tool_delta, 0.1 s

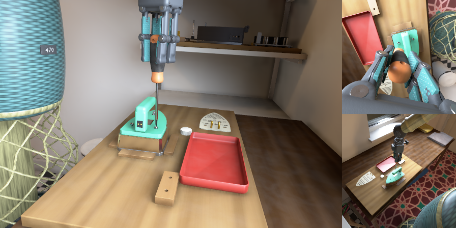R -25 37 529, 0 100 1, -76 -1 64, 31. Camera 280, 2 31 95, 100 -5 0

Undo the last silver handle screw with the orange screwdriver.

R502500503500500500490
